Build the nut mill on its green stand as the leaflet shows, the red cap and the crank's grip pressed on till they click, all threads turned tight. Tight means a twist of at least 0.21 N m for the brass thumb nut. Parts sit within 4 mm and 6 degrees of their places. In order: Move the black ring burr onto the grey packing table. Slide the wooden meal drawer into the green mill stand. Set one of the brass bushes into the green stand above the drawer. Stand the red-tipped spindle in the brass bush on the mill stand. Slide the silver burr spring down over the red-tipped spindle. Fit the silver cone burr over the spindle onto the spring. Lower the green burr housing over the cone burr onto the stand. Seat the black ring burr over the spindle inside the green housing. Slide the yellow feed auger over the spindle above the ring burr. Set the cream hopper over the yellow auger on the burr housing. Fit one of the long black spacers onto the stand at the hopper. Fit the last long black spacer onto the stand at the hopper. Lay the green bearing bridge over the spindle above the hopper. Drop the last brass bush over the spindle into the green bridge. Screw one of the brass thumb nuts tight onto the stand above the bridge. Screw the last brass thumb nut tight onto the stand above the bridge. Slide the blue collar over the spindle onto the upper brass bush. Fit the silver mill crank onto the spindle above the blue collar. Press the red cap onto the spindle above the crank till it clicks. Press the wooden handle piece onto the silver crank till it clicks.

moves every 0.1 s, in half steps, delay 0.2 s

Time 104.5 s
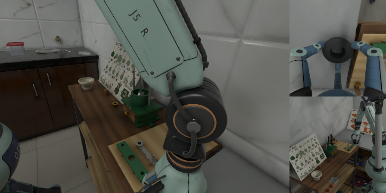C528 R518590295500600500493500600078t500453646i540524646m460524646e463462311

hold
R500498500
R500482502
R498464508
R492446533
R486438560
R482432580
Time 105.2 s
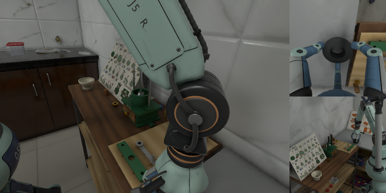C528 R518585297500600500494500600077t500453646i540524646m460523646e459458313

R481434588
R480434590
R480434590
R480434590
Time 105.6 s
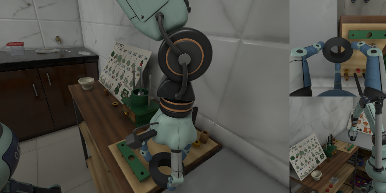C528 R514571314500600500494500600077t500453646i540524646m460523646e450447323

R480434592
R480434590
R480434590
R480434590
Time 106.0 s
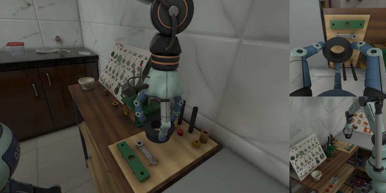C528 R510557334500600499494501600077t500453646i540524646m460523646e440440331

R480434590
R480434590
R480434590
R480434590
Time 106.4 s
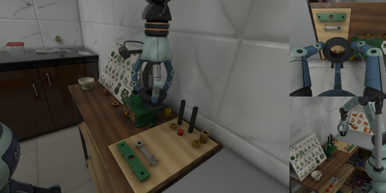C528 R506542354500600499494501600077t500453646i540524646m460523646e432436337

R480436590i481487495m520487495
R480438592
R480446592
R480466592
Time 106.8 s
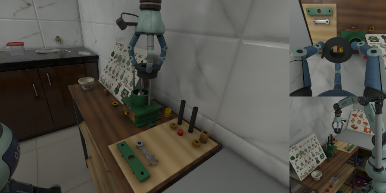C528 R502528373500600499494501600077t500453646i540523646m460523646e427434342

R481490586
R486518560
R494540531
R498558510
